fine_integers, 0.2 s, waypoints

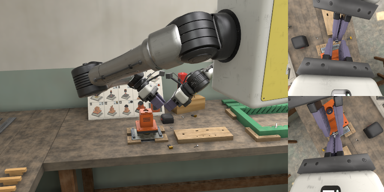R 443 125 153, 40 59 -71, 83 -56 0, 2. L 465 157 163, -38 -59 -71, -83 56 -1, 20. Base. Camera -525 550 564, 90 -29 -32, -31 -95 -2
44332,12482,15293,-23083,-12175,-9525,236,46520,15719,16331,11323,-21384,4782,2012,0,0,0

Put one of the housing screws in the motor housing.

44386,12492,15288,-23085,-12172,-9531,0,46574,15702,16283,11297,-21378,4748,12,-6,-6,2
